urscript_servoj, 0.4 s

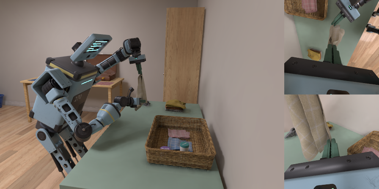R joints 66 19 -47 109 -142 40 -4, 563 57 200, 58 79 -18, 81 -55 20, 2. L joints 147 18 -90 78 106 -104 147, 528 94 404, 19 8 -98, -98 7 -19, 2. Torso joints 423. Base. Camera 821 -1345 622, -18 95 -25, 98 19 1
servoj([1.1462, 0.3258, -0.8161, 1.8990, -2.4795, 0.7026, -0.0625]) # right
rq_move(251) # right
servoj([2.5690, 0.3175, -1.5719, 1.3564, 1.8524, -1.8223, 2.5605]) # left
rq_move(250) # left
set_torso([0.423])
set_base([0.000, 0.000, 0.0000])

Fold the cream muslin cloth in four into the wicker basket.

servoj([1.1829, 0.3653, -0.8269, 1.9017, -2.3878, 0.7105, -0.0896]) # right
rq_move(255) # right
servoj([2.5613, 0.3320, -1.5573, 1.3738, 1.8389, -1.8231, 2.4536]) # left
rq_move(255) # left
